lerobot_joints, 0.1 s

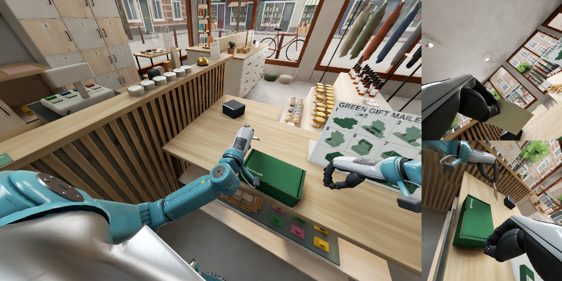R joints 103 45 -104 97 98 -42 -7, 535 -138 976, 0 0 -100, 55 84 0, 0, tips 14 42 124, 21 52 125, 4 50 125. L joints 18 14 -33 119 -56 -52 59, 563 151 1021, 86 13 -50, -49 -8 -87, 0, tips 15 -41 124, 21 -52 125, 5 -51 125. Torso joints 306. Base. Head 33 42. Camera 139 47 1368, 62 40 -67, 55 -84 0
{"right_j1.pos": 102.9, "right_j2.pos": 44.6, "right_j3.pos": -104.3, "right_j4.pos": 97.1, "right_j5.pos": 97.5, "right_j6.pos": -42.3, "right_j7.pos": -7.4, "right_grip.pos": 0, "right_thumb_x.pos": 14.5, "right_thumb_y.pos": 42.2, "right_thumb_z.pos": 123.5, "right_index_x.pos": 21.2, "right_index_y.pos": 52.0, "right_index_z.pos": 125.3, "right_middle_x.pos": 4.5, "right_middle_y.pos": 49.5, "right_middle_z.pos": 125.1, "left_j1.pos": 17.9, "left_j2.pos": 13.6, "left_j3.pos": -33.4, "left_j4.pos": 118.6, "left_j5.pos": -55.9, "left_j6.pos": -52.0, "left_j7.pos": 59.0, "left_grip.pos": 0, "left_thumb_x.pos": 15.4, "left_thumb_y.pos": -40.7, "left_thumb_z.pos": 123.7, "left_index_x.pos": 20.9, "left_index_y.pos": -51.6, "left_index_z.pos": 125.2, "left_middle_x.pos": 4.7, "left_middle_y.pos": -51.5, "left_middle_z.pos": 125.1, "t1.pos": 306.1, "forward.pos": 0.0, "left.pos": 0.0, "turn_left.pos": 0.0, "pan.pos": 33.2, "tilt.pos": 42.2}

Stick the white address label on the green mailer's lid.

{"right_j1.pos": 103.0, "right_j2.pos": 44.5, "right_j3.pos": -104.3, "right_j4.pos": 97.1, "right_j5.pos": 97.5, "right_j6.pos": -42.4, "right_j7.pos": -7.2, "right_grip.pos": 0, "right_thumb_x.pos": 14.9, "right_thumb_y.pos": 44.5, "right_thumb_z.pos": 122.6, "right_index_x.pos": 20.9, "right_index_y.pos": 49.7, "right_index_z.pos": 124.4, "right_middle_x.pos": 4.6, "right_middle_y.pos": 48.7, "right_middle_z.pos": 124.7, "left_j1.pos": 20.8, "left_j2.pos": 10.2, "left_j3.pos": -40.5, "left_j4.pos": 115.6, "left_j5.pos": -60.9, "left_j6.pos": -57.3, "left_j7.pos": 61.1, "left_grip.pos": 0, "left_thumb_x.pos": 17.2, "left_thumb_y.pos": -49.2, "left_thumb_z.pos": 121.0, "left_index_x.pos": 20.2, "left_index_y.pos": -43.7, "left_index_z.pos": 122.1, "left_middle_x.pos": 4.8, "left_middle_y.pos": -47.3, "left_middle_z.pos": 123.0, "t1.pos": 305.6, "forward.pos": 0.0, "left.pos": 0.0, "turn_left.pos": 0.0, "pan.pos": 33.1, "tilt.pos": 42.1}
